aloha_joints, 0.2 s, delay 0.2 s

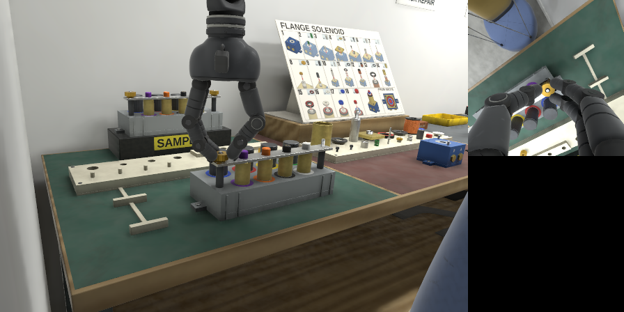R joints 115 10 -101 122 -72 18 149, 528 112 121, -1 0 -100, 60 80 -1, 13, tips 0 -18 175, 15 17 178, -15 17 178. Torso joints 605. Base. Camera 55 386 268, 81 -51 -28, -52 -85 4
[2.012, 0.179, -1.759, 2.129, -1.251, 0.316, 2.600, 0.08, 0.000, -0.018, 0.175, 0.015, 0.017, 0.178, -0.015, 0.017, 0.178, 0.605, 0.000, 0.000, 0.000]

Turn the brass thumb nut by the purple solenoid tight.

[2.026, 0.176, -1.777, 2.130, -1.230, 0.317, 2.673, 0.00, 0.000, 0.007, 0.164, 0.015, -0.004, 0.169, -0.015, -0.003, 0.169, 0.605, 0.000, 0.000, 0.000]
